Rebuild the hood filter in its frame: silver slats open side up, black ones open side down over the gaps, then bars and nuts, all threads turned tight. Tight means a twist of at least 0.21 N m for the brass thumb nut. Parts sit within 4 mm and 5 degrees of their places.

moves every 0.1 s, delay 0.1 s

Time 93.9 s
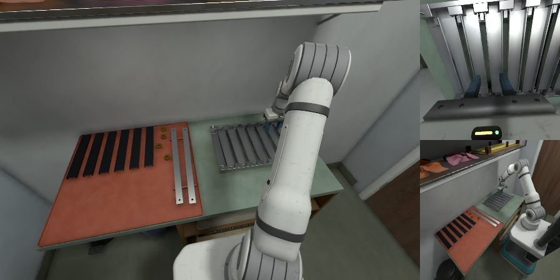C547 R572658412499600507401500484042e551544336

R440499501
R440500500
R440500499499500501500
R441500500
R440500500499499500503
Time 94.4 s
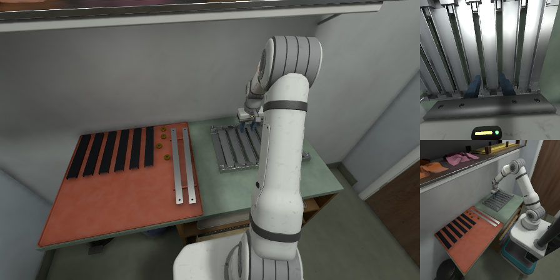C547 R542657412499600506401500483042e537541336

R440500500499499500500
R440500500
R441500500499500501500
R440500500
R440499500499500500500
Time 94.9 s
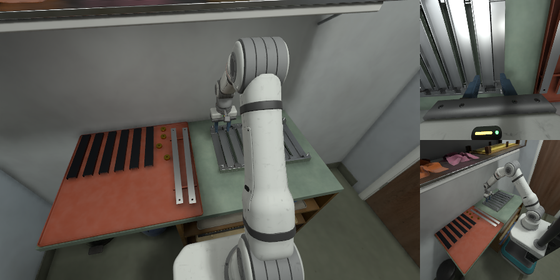C547 R512658411499600504402500483045e522542337

R440500500499499500500
R440500500
R440500500
R440499500499500500500
R441500500
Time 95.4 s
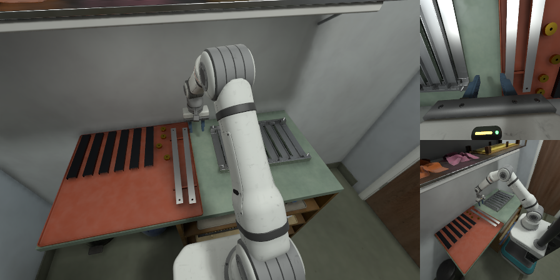C547 R479657411499600502402500482045e504548338

R441500500
R441501500
R440501500499499501500
R440503500
R441505500
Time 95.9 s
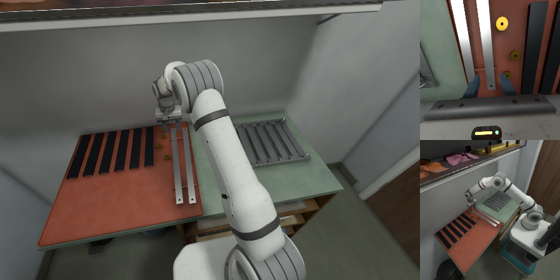C547 R452658411500600501402500482045e492555339

R449506499
R460506500
R474505500
R484503500
R491501500
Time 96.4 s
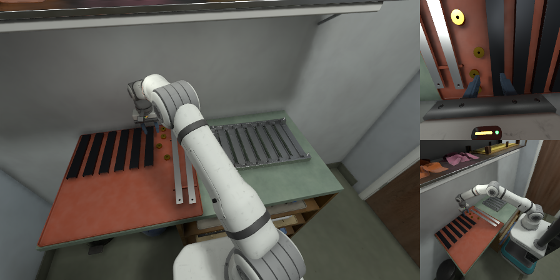C547 R429661411500600500402500481045e480568341

R495501500
R498500500500500500500
hold
R500499500
hold
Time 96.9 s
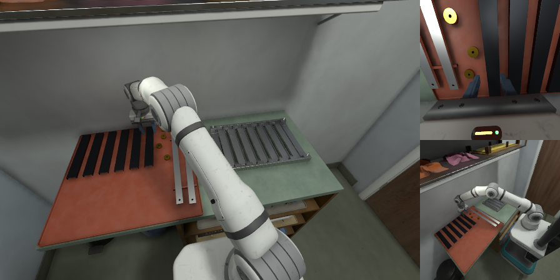C547 R426661411499600500402499481045e478570341

hold
R500503493
R500507485
R499514476
R499520474
R499523481
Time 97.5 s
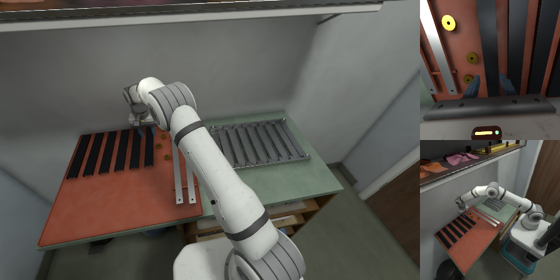C547 R426664406499600500402499481045e478567339

R499520492
R500516499
R500511501
R500505500
hold
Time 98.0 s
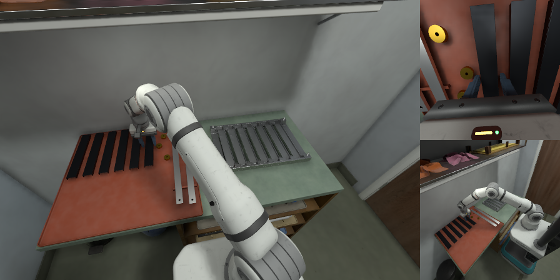C547 R425673401499600500402500481045e476568338

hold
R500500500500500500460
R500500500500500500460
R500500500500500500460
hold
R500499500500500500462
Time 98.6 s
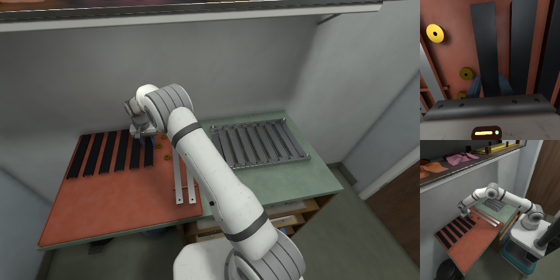C547 R425674402499600500402499481038e476568338

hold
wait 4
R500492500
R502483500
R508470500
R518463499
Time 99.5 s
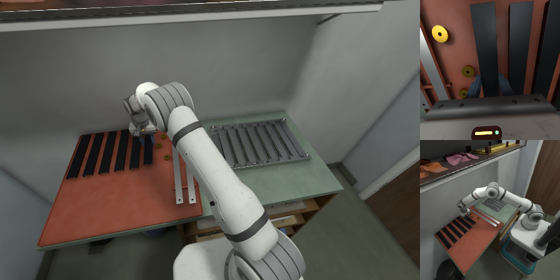C547 R426669402499600500402499481037e477567338

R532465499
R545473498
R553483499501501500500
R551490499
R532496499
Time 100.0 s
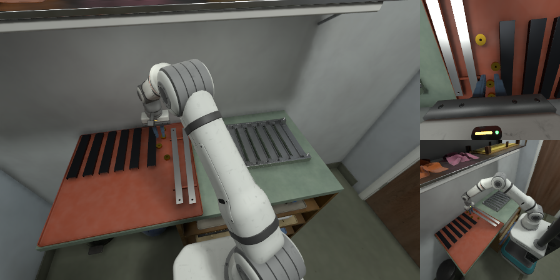C547 R447655401499600502402499482009e491549333

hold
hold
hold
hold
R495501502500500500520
